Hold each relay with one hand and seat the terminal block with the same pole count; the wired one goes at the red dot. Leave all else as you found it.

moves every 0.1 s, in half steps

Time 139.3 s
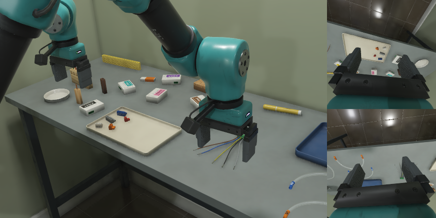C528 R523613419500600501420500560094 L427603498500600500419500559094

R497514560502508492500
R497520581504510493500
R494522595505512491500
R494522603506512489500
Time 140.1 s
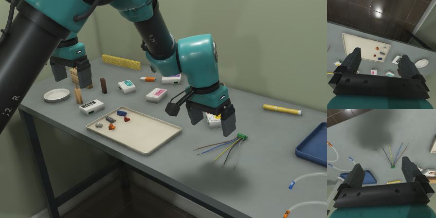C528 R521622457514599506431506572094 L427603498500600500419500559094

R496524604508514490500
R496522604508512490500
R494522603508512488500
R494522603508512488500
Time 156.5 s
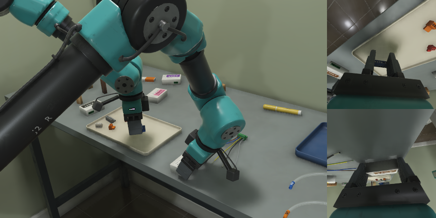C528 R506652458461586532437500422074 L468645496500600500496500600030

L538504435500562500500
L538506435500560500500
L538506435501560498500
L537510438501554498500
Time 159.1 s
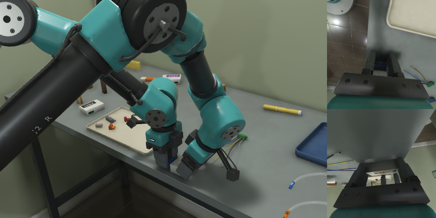C528 R506652458461586532437500422074 L490654467499600500563500578030

hold
L502500501498500499500
R497504501
hold
L502500501
L504500501
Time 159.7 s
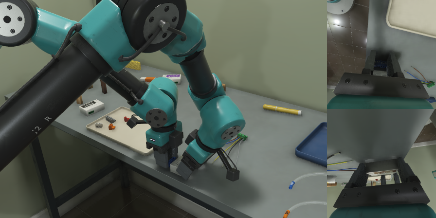C528 R506652458461586532437500422074 L490654467499600500563501578030

hold
L503500503
hold
L502500501
L501500496
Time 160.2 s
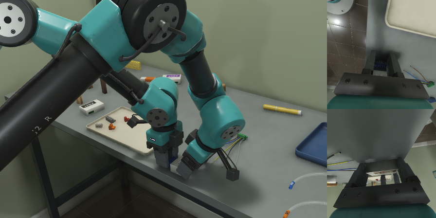C528 R506652458461586532437500423074 L490654467499600500563501578030

R496506501 L502500494499500497500
R495506503499500502500 L504500495
R492506504 L504500495499500497500
L506500496
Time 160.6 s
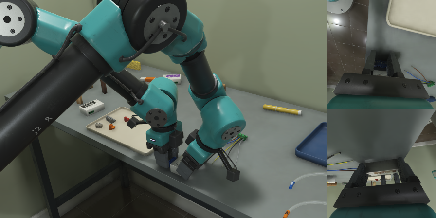C528 R506652458461586532437500422074 L490654467500600499563500578030

hold
L506500496
L506500496499500497500
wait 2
R492506506 L506500494
R491506508499502502500 L509502492497500497500
R489508507 L511502491
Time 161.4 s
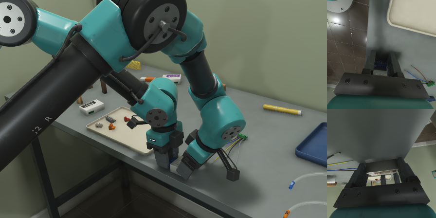C528 R506652458461586532437500422074 L491654467501600498563501578030

R489508509499504502500 L512502489497500497500
R486508510 L512502489497500495500
L514502488
R486508512 L515502486
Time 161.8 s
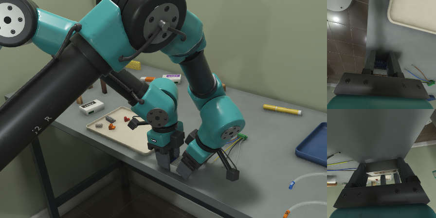C528 R506652458461586532437500423074 L491654466501600498563501578030

R486508512501502503500 L514502488497500497500
hold
hold
hold
R487508506 L509500492500502500500
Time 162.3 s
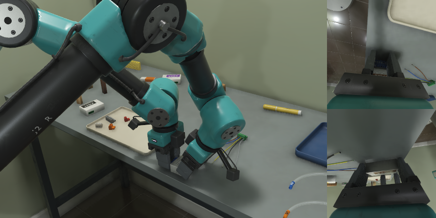C528 R506652459461586532437501422074 L492654466501600498562501578030

R492506504499502502500 L506498494502502501500
R496504501498500499500 L501498496502500501500
R498504499 L498500499501500503500
R501504498496500499500 L497500501
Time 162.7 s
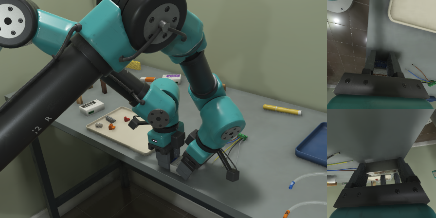C528 R506652458461586533437500423074 L491654466500600499563501578030

R503504497 L497500503
hold
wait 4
R503504499 L497500501502500501510
L499500502502500501509
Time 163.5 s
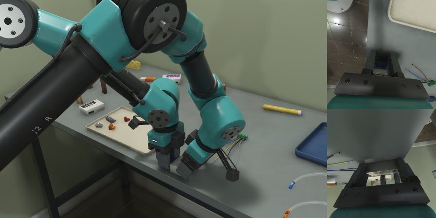C528 R506652458461586532437500422074 L491654466500600499563501578034

R500504500498500499500
L500500500
R503496497 L497496503
R506488496 L492490506
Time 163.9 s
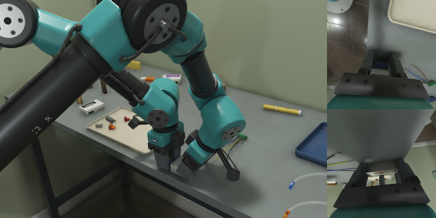C528 R506652458461586532437500422074 L491653466500600500563500578039

R510472495498502499500 L485482514
R515462499496506499500 L476476522500500500503
R516460516492516498500 L465474535501502503500
R515468537489528496500 L457476549503502503508
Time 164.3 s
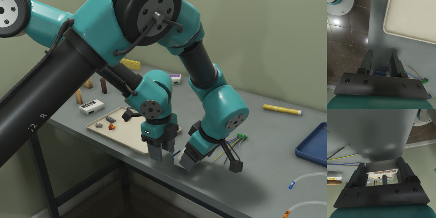C528 R509645459464588531432498426074 L486649471499600500563500577042

R511478563483542494500 L447482565505502504500
R507488582481552494500 L442488576506504506507
R505496588484554493500 L441494578506504506500
R506496586486556491500 L441494578506504506506
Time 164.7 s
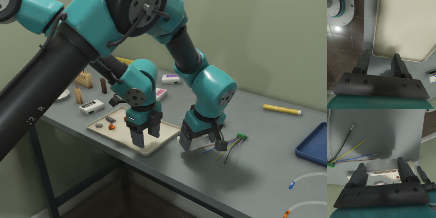C528 R511642474478593529411493455074 L474646486496600504565499576054

R504496585488556492500 L442496576506504506500
R504494583492554491500 L445498572506504506500
R505496582494552492500 L447496573506504506506
R505496582496552492500 L445496572506504506500
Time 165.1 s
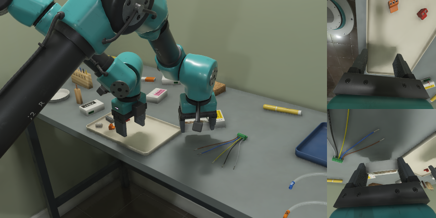C528 R512641492496596527400497495074 L461645502491599509568499574066

R503498581497554491500 L445496572506504506506
R504496583499556489500 L444496574506504506500
R506496584504556489500 L444496574508504507506
R505496588506558489500 L440494579508506507500
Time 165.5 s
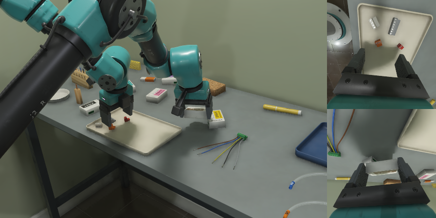C528 R514640510513596524407504536074 L449644518487598514570499571078

R505494594508560488500 L437496585508506507506
R506494597513562487500 L434496588508504509500
R506494597515562486500 L434494588508504509506
R504498590518558485500 L437496585506504506500
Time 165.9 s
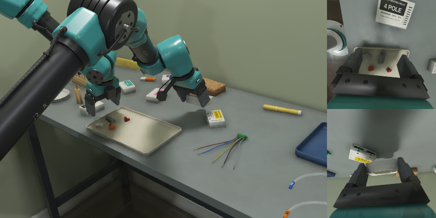C528 R514639528529593521429506570074 L437643535483597519572499569088

R506502586518554485500 L437498585506504506503
R504514571516544489500 L444502574506504506500
R503528549513530492500 L456506557506504506500
R503542528508518494500 L471508539
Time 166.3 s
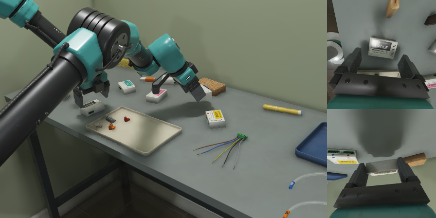C528 R515641545545587518461501592074 L423643553478594525575500566093

R501550511503508497500 L485510520501502503500
R501546503 L495508509
R500536500
R500522500 L500500500
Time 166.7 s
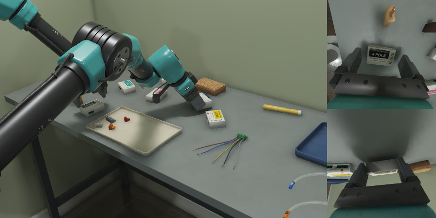C528 R516651547547586518464501593074 L421645556478594525576500565093

R500512500 L500500500
R500504500
R501502498500500500520
hold
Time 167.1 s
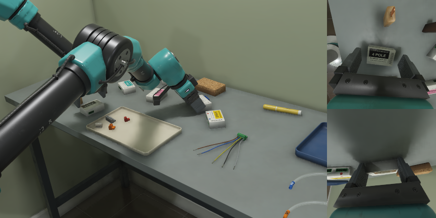C528 R516652547547586518464500593078 L421645556478594525576500565093

hold
hold
hold
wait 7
L500504500
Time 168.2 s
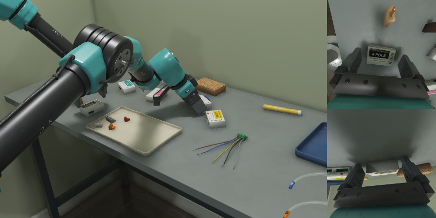C528 R516652547547586518464501593094 L421645556478594525576500566093

L500510500
L500518500
L500524500
L499528502502498501500
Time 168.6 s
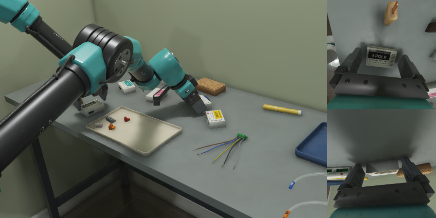C528 R516652547547586518464501593094 L421648556478594525576500566093

L499526502
L500520500
L500512500
L500506500
